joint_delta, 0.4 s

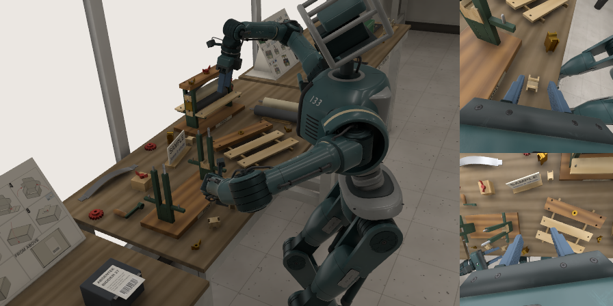R joints 128 73 -103 120 -78 96 67, 392 -320 308, 23 0 -97, -35 -94 -8, 56. L joints 89 34 -119 102 136 -35 101, 369 6 58, -25 -69 -68, -94 35 0, 48. Torso joints 388. Base. Camera 321 1285 986, 3 -86 -51, -100 -1 -5

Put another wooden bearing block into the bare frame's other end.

L460481505461493503479500 B500500500
